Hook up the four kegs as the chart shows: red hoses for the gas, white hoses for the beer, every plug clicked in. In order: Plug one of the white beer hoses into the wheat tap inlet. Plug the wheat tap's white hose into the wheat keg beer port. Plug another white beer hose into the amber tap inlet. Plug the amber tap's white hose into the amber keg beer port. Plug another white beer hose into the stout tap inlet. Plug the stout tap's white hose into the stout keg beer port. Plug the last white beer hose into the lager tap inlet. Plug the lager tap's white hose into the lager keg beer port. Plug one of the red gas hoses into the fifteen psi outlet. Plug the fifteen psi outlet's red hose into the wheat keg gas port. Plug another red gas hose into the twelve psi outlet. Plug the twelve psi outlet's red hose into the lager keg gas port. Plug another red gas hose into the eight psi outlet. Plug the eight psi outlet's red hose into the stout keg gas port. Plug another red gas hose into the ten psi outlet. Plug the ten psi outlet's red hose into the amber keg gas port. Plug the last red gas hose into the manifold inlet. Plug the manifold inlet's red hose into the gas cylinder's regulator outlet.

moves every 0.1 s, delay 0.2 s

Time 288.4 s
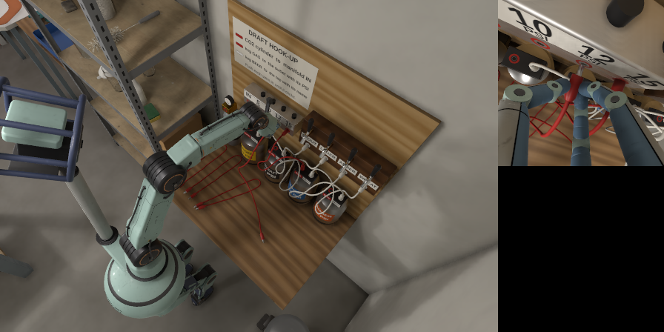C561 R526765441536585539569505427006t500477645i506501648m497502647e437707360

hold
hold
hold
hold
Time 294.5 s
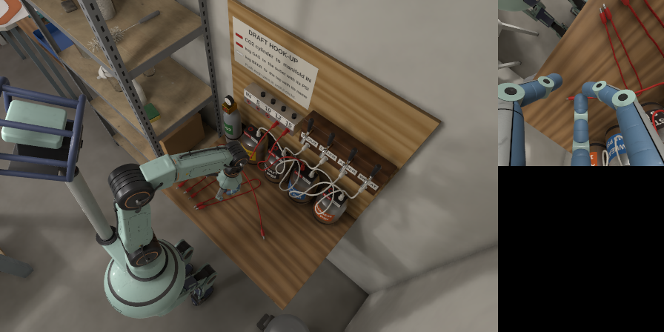C561 R477787378480597488547520586020t500466647i509505647m492505646e419696342

R511528482498466506500
R512528484499466506500
R513528485500466507500
R514528487500467507500
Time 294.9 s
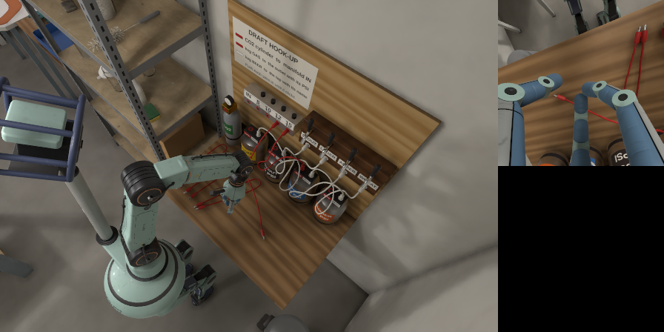C561 R482799369480595476498524597020t500466647i509505647m492505646e426699346

R516529488499466507500
R517528489499466507500
R519529490500466508500
R521529491500466508500
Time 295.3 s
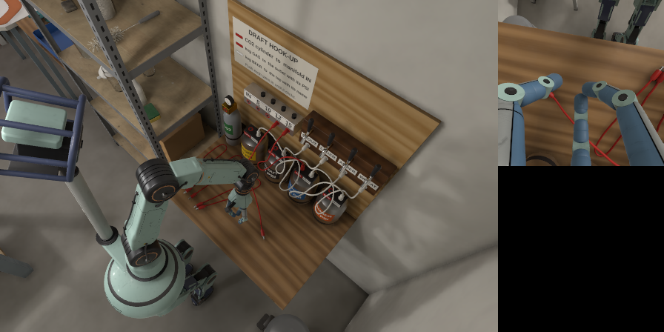C561 R488812363484593467448520583020t500466647i509505647m492505646e434703350

R522529493500466508500
R523529495500466508500
R525528497500467507500
R527528499500466507500
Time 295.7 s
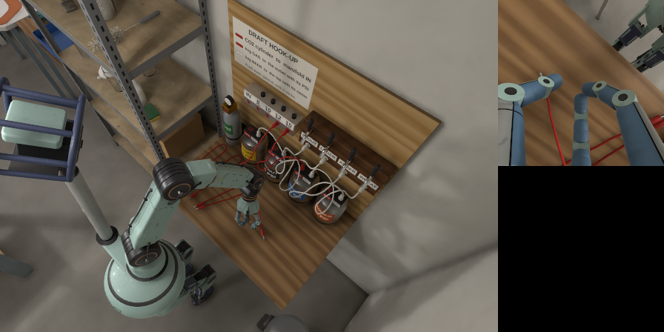C561 R497825360490591461412510547020t500466647i509505647m492505646e444709355

R527527500500466507500
R525530501499468506500
R522532502499473505500
R514531502500483503500
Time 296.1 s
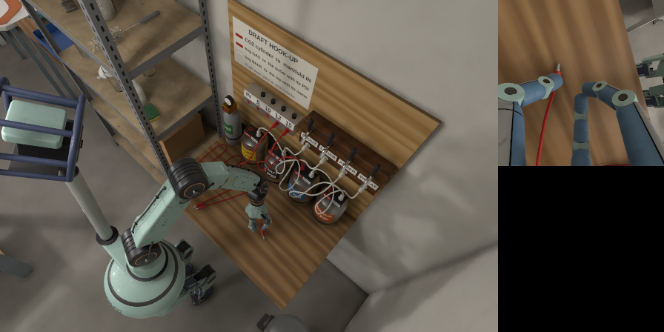C561 R509837359499591458400498499020t500466647i509505647m492505646e453717359

R506527501500493501500
R501517501
hold
hold
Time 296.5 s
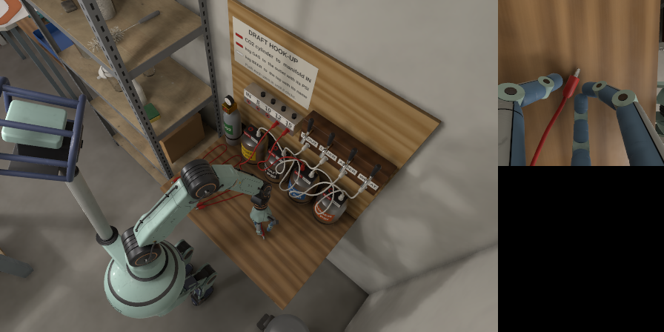C561 R514849360504590457403493478020t500466647i509505647m492505646e461725363

hold
R496504499503501500500
R493509498505501501500
R494511498504501501500
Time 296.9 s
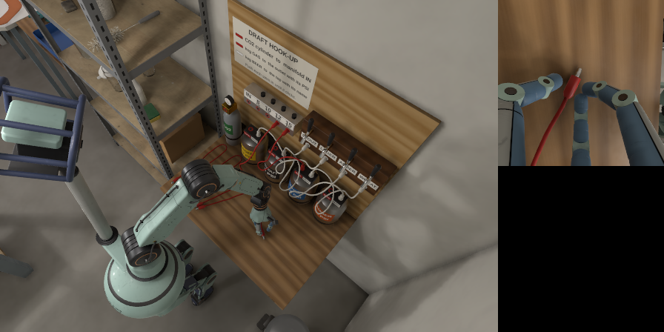C561 R513851360504591459403494478020t500466647i509505647m492505646e461725363

R497510500
R499508502
R500506502
hold
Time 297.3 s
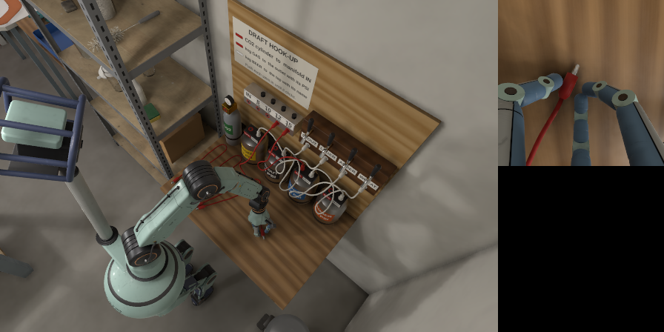C561 R511855359503592462402494479020t500466647i509505647m492505646e462726363

R500501500
hold
hold
Rt500505500i495497500m504498500
hold
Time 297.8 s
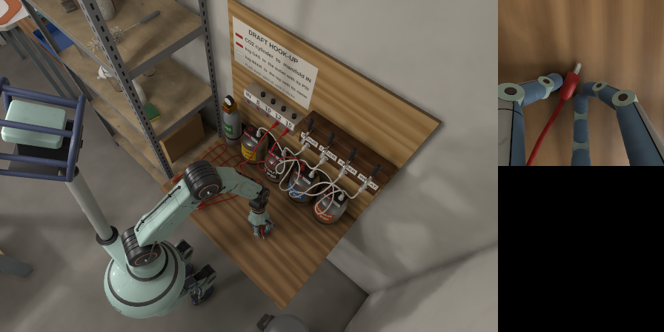C561 R511856360503592462403494479020t500466647i509505647m492505646e463727363

Rt500505500m504498500
Rt500505500
Rt500505500
Rt500505500m503499499
